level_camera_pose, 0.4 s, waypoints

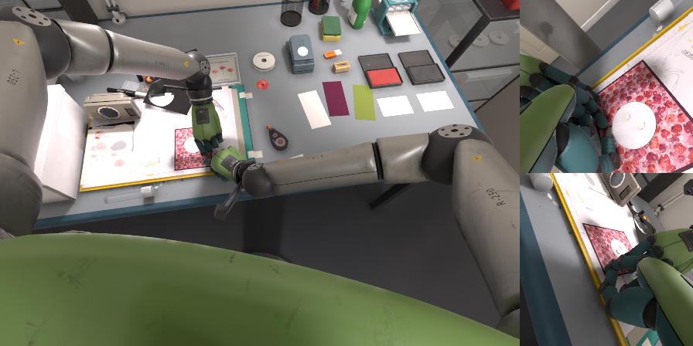R -95 679 293, -4 98 18, -75 -15 65, 0, tips 32 78 94, 28 110 121, 6 40 64, -10 38 59, -22 37 55. L -159 681 388, 1 100 -2, -13 2 99, 5, tips 17 -33 106, 18 -61 107, 6 -44 74, -10 -40 66, -21 -39 60. Camera 681, 0 92 40, 100 0 0
R476670323496598518425485565000t500500500i500500500m500500500r500500500l500500500 L460670347501600498487502599005t500500500i500500500m500500500r500500500l500500500

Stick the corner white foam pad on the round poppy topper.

R476670323496598518425486565000i500499501l501500501 L460671347501600498487502599004t500499500
